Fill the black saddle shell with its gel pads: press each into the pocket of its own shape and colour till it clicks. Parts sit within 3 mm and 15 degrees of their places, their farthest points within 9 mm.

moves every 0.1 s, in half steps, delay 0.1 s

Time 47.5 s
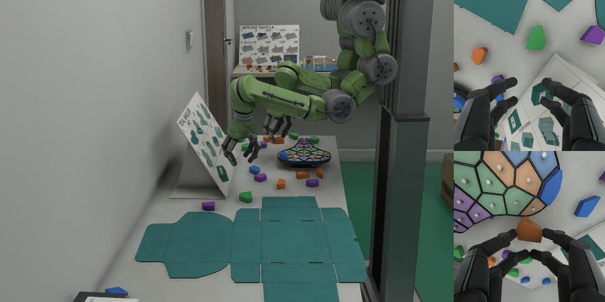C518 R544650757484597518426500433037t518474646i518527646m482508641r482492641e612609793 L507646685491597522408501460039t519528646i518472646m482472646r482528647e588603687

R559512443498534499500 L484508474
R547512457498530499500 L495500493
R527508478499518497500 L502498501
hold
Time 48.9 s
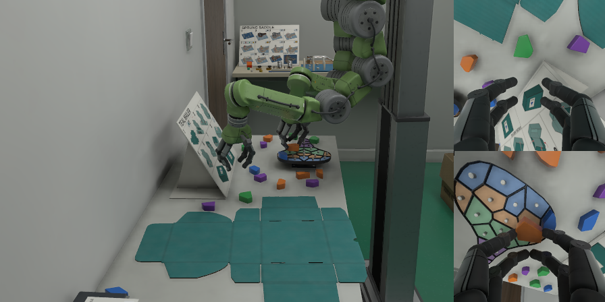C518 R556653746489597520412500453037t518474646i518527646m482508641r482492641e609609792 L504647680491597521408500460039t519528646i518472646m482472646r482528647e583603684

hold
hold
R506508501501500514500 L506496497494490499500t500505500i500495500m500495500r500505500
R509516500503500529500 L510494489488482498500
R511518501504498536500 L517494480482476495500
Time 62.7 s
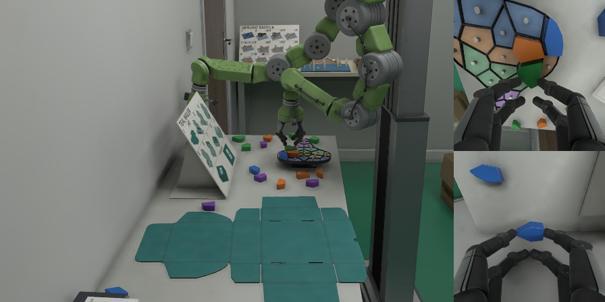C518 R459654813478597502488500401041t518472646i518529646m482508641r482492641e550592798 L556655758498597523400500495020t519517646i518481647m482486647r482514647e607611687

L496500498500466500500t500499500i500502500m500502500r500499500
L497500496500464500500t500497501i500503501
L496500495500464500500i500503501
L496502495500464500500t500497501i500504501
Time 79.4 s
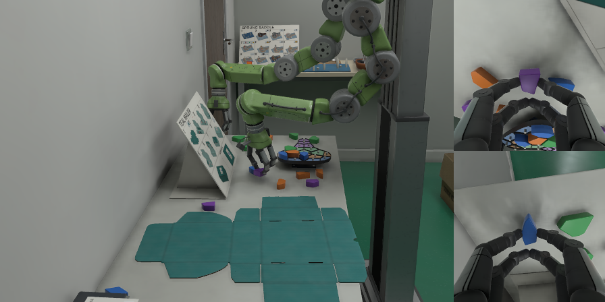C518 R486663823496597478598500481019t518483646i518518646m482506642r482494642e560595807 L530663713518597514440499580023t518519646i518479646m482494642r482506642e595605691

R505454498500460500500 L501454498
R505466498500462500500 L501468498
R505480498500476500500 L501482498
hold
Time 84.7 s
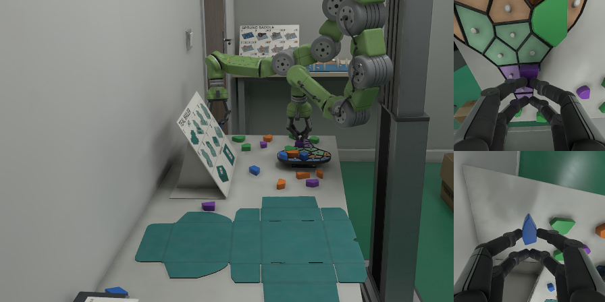C518 R487654823502597477600500509019t518483646i518518646m482506642r482494642e558590808 L568656776505597522403500523001t518507647i518490646m482493648r482507648e601612696

L504534493i500504501
L504536493
L504538493
L504534493t500504501i500500501m500498499r500502499
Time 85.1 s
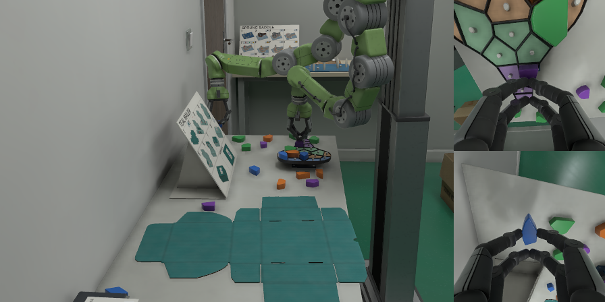C518 R488654822502597478600500509019t518483646i518518646m482506642r482494642e557590808 L568656776504597522403499523000t518505646i518491646m482494648r482507648e601612696

L503512495t501508501i500497501m500495499r500504499
L502490496t501508501i500496501
L500484496t501508501i500494501
L502486496i500497501
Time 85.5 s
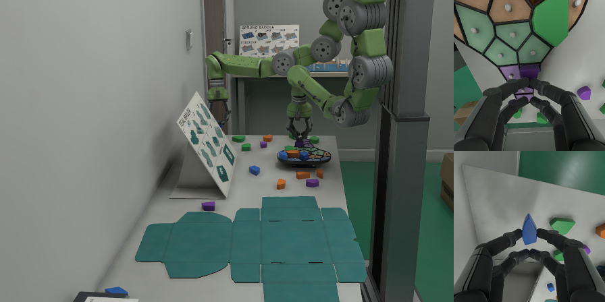C518 R487655823502597477600500509019t518483646i518518646m482506642r482494642e557590808 L568656776505598521403500523003t519510646i518491646m482490647r482510647e601612696

Lt500499500
Li500501500
hold
hold
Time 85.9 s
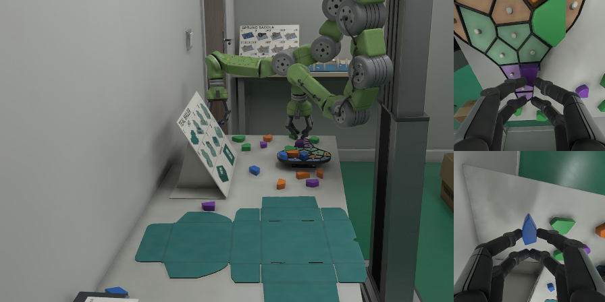C518 R487654823502597477600500509019t518483646i518518646m482506642r482494642e558590808 L568655775505597522403500523009t519513647i518488647m482489647r482511647e601611696

R511498492500486500500 L483492484500498500500t500505500i500495500m500494500r500506500
R520496483500474500500 L466486466500494500500t500511500i500489500m500489500r500512500
R536494469500466500500 L452480441500492500500t500515500i500484500m500484500r500516500
R549492458500462500500 L448480423500492500500t500515500i500484500m500484500r500516500
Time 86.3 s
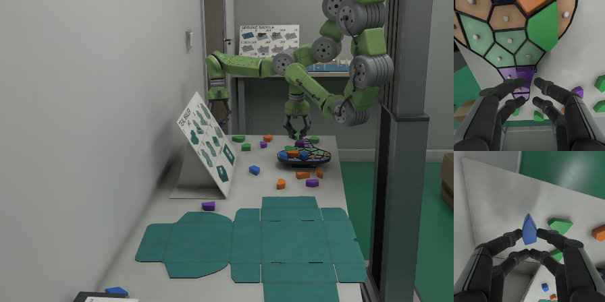C518 R489654821504597477598500518019t518483646i518518646m482506642r482494642e558590807 L564653773505597522402500521016t519517647i518484647m482484647r482515647e601611695

R561492449500460500500e544502469 L447482411500492500500e507498486
R566490444501460498500 L451486409499492502500
R569492442501460498500 L453490405499492502500
R568494441498460499500 L456494404499492502500
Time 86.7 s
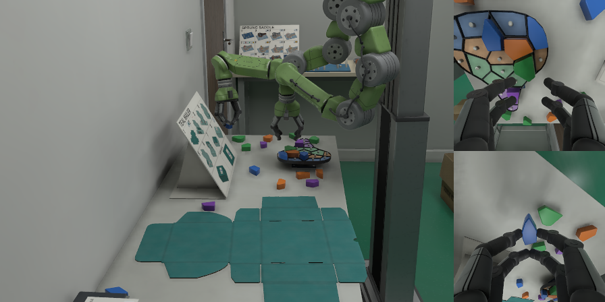C518 R501653812510598480589500545019t518483646i518518646m482506642r482494642e568591801 L553649756504597523401500516046t519531647i518469647m482469647r482531647e604611690

R567496442498458499500 L457496402499490502500
R568496443499460497500 L458496403497490501500
R568496443499460497500 L459498402498492499500
R568496443499460497500 L459498402497492501500
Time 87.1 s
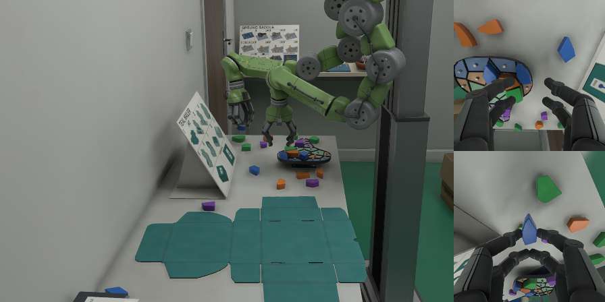C518 R515652800515598484573500569019t518483646i518518646m482506642r482494642e581592794 L544648736502597523400500509047t519532647i518469647m482468647r482531647e608610687

R566496444500460500500 L459502402497492501500
R566496444500460500500 L458502403497492501500
R567496445498460499500 L458504403499492502500
R567498445499460497500 L458504403499490502500
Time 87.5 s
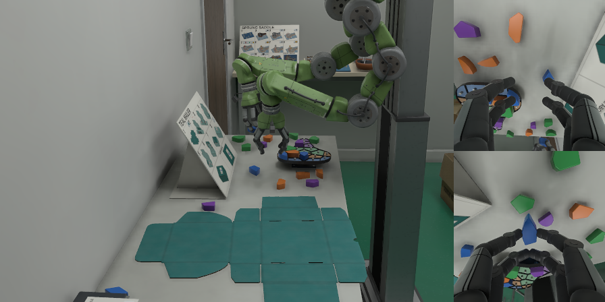C518 R530651787519598490547500588019t518483646i518518646m482506642r482494642e597590789 L534648713501597524400500503047t519532647i518469647m482468647r482531647e607608689

R566498444499462497500 L456506404497490501500
R565498446498462499500e550504499 L454506403497492501500
R565498446498460499500 L451508404497492501500
R565498446498460499500 L449510408497492501500
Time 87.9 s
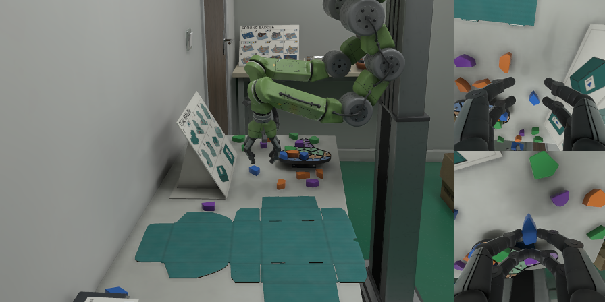C518 R542650778522597495523500597019t518483646i518518646m482506642r482494642e605590788 L526650696499597524400500497047t519532647i518469647m482468647r482531647e601607689

R565498446499460497500e538508513 L446512410497492501500e441482478
R565500446499462497500e533510520 L445514412497492501500e440482473
R563500445498462499500e526500523 L440516416497490501500e434486467
R563500445498460499500 L433518422499490502500
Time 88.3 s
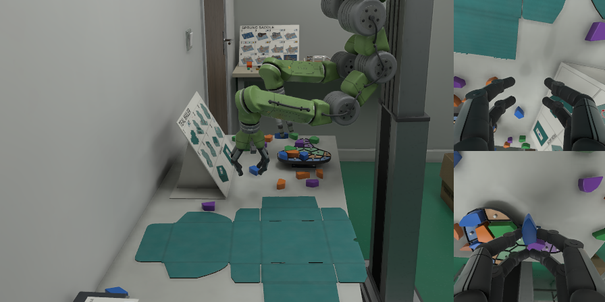C518 R556650766523597502494499600019t518483646i518518646m482506642r482494642e614591791 L515652677498597523400500492047t519532647i518468647m482468647r482531647e588605685

R562500447498460499500 L426520429499492502500
R562502447498462499500 L419524439497492501500
R562502447498462499500 L412528456497492501500
R563504445498460499500 L409528470499490502500
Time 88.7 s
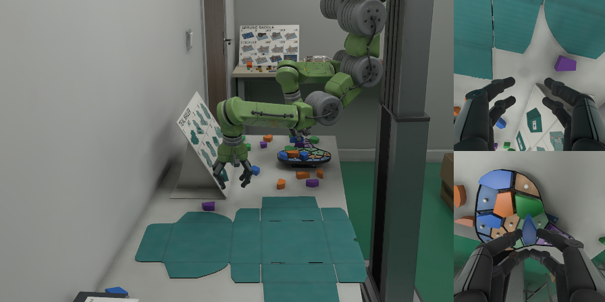C518 R568650755521597508466499594019t518483646i518518646m482506642r482494642e617590797 L500657662497597523401501486047t519532647i518468647m482468647r482531647e572602676

R563506445499460497500 L421524488498492504500
R562506447499462497500 L438518501498492504500
R555506452498462499500 L468510506
R547506457498462499500 L488502505
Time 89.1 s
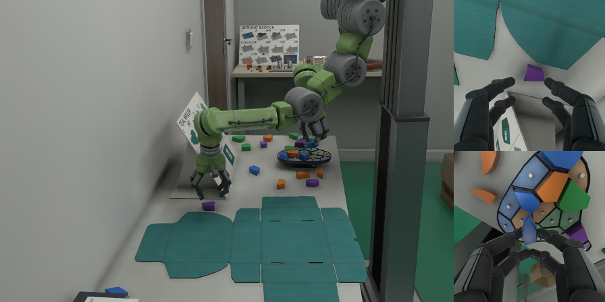C518 R581651744518597514440499580019t518483646i518518646m482506642r482494642e613591799 L483663658496597523402501480047t519532647i518468647m482468647r482531647e558596671

R535506469498464499500
R522506480498468499500
R511504492498480499500
hold
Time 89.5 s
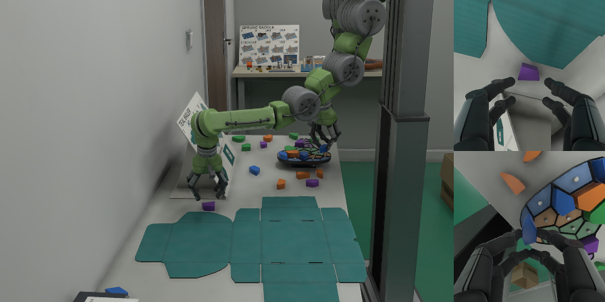C518 R588653737514597518421499562019t518483646i518518646m482506642r482494642e609592797 L482663658495597523402500479047t519532647i518468647m482468647r482531647e557596671

hold
hold
hold
hold
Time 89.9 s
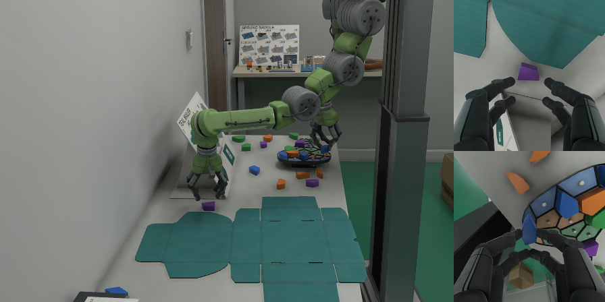C518 R588653737514597518420500560019t518483646i518518646m482506642r482494642e609592797 L481663658495597523402500479047t519532647i518468647m482468647r482531647e557596671

hold
hold
R501500503
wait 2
Rt500513495i500479491
R502502501 L504500502
R504510502 L504508502
R504518502500498500500 L504518502
R504522502 L503526504
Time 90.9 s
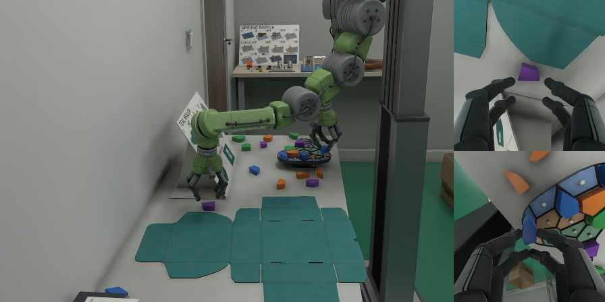C518 R588654737514597518420500560019t518483646i518518646m482506642r482494642e609592797 L482664658495597523402499479047t519532647i518468647m482468647r482531647e557596671

R504520502t500510496i500485494m500495497r500505497 L502528501498500499500t500497500i500503500m500503500r500497500
R502516501t500503499i500495498m500498499r500502499 L502520501t500491500i500509500m500509500r500492500
R502514501t500499500i500501500m500501500r500499500 L502508501t500493500i500506500m500506500r500494500
Rt500499500i500501500m500501500r500499500 L502502501t500495498i500508498m500508498r500493498
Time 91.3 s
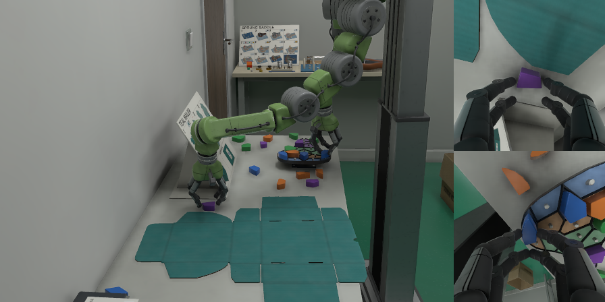C518 R589658737514597519419500559020t518482646i518518646m482506642r482493642e609594797 L482669658496597522402500479041t519528647i518471647m482471647r482529647e556597671

R502502501t500498500i500501500m500502500r500498500 Lt500491497i500515495m500513496r500487496
Rt500498500i500502500m500502500r500498500 Lt500486495i500522492m500519493r500481493
R502496501t500497500i500503500m500503500r500497500 Li500520494m500515495r500485495
R502484501t500498500m500505501r500495501 Lt500484495i500521493m500510497r500490497
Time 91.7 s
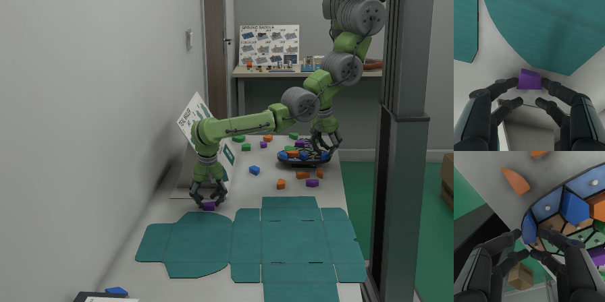C518 R589659737514597518419500559024t518480647i518520646m482508642r482491642e609595797 L482670658495597522402500479034t519525646i518475646m482485643r482515643e556597671

R502472501t500503500i500497500m500505504r500494504 Li500521494m500504500r500496500
R502476501t500505500m500503504r500497504 L502492501
R502488501t500505500i500496500 L502484501
Rt500505500i500496500m500497501r500503501 L502470501
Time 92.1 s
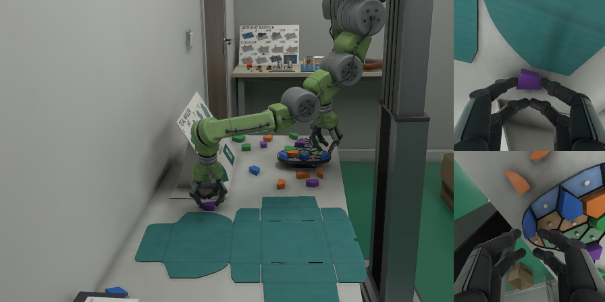C518 R589655737514597518419500559023t518481647i518520646m482514646r482485646e609593797 L482669658495597522402500479034t519524646i518475646m482493641r482507641e556597671

R502500501t500505500i500496500m500496500r500504500 L504458502
R500502500t500505500i500496500m500495500r500505500 L502446501
R500504500t500505500i500496500m500495500r500505500 L501444503
R502508501t500505500i500496500m500495500r500505500 L501452503
